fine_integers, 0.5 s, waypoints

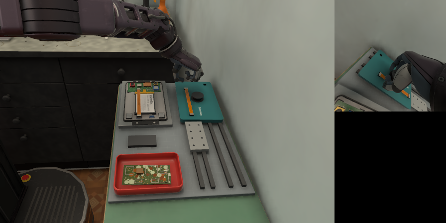R 657 -28 939, 4 -1 -100, 100 -4 4, 9, tips 14 23 90, 15 53 91, 5 36 62, -8 34 55, -17 33 50. Base. Camera 520 -646 1317, 10 78 -61, 99 -9 5
65658,-2765,93882,22464,21504,368,885,1414,2305,9029,1485,5266,9097,527,3635,6199,-812,3404,5490,-1743,3293,4952,0,0,0

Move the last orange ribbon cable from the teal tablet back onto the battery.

65654,-2652,91150,22478,21687,330,638,1420,2592,9034,1486,5337,9113,529,3641,6229,-811,3406,5576,-1748,3295,5036,4,5,6
